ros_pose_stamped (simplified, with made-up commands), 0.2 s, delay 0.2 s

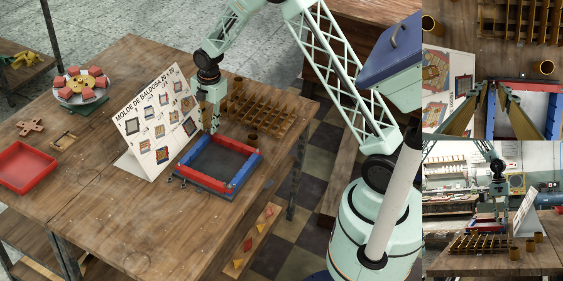R 754 -104 84, 0 0 -100, -100 7 0, 34. Base. Camera -54 1171 1403, 39 -62 -68, -85 -53 0
pose: {position: {x: 0.7541, y: -0.1041, z: 0.0845}, orientation: {x: 0.682, y: -0.731, z: 0.000, w: 0.000}}
gripper: {position: 0.0339}
base: {forward: 0.0000, left: 0.0000, turn_left: 0.000}

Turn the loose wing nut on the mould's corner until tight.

pose: {position: {x: 0.7821, y: -0.1061, z: 0.1077}, orientation: {x: 0.701, y: -0.713, z: 0.001, w: 0.000}}
